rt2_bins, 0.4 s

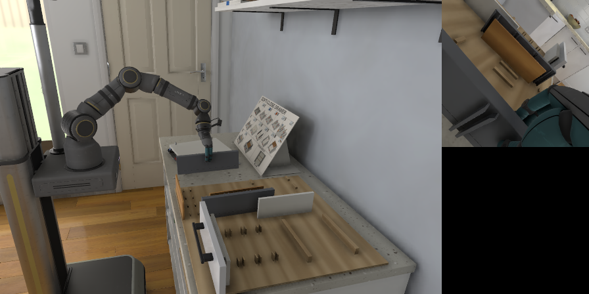R 545 -46 97, 0 0 -100, -8 -100 0, 11, tips 13 27 104, 18 51 105, 4 51 105. Base. Camera 303 -1212 627, 23 90 -37, 97 -24 2

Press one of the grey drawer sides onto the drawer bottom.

0 134 137 130 128 128 133 255 128 128 128 128 128 128 128 128 128 128 128 128
